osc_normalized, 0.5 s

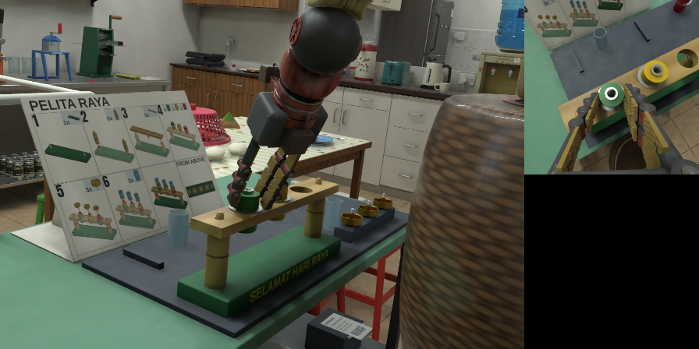R 445 74 175, 50 -18 -85, -32 -95 1, 41. Camera -76 680 410, 62 -75 -25, -75 -65 9

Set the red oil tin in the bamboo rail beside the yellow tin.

[0.005, -0.001, 0.003, 0.000, 0.000, 0.000, 0.06]
